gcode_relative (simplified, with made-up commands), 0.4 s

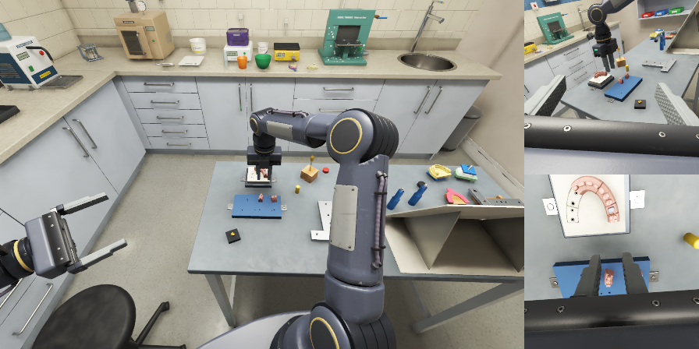R 561 -246 82, 0 0 -100, -39 -92 0, 26. L 411 169 247, 27 -96 -7, -93 -24 -29, 110. Base. Camera 49 -30 643, 66 -27 -70, -38 -93 0

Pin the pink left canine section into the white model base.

T1 G91 G1 X-43.5 Y27.8 Z-14.9 A-0.2 B-0.3 C-7.7 S25.8
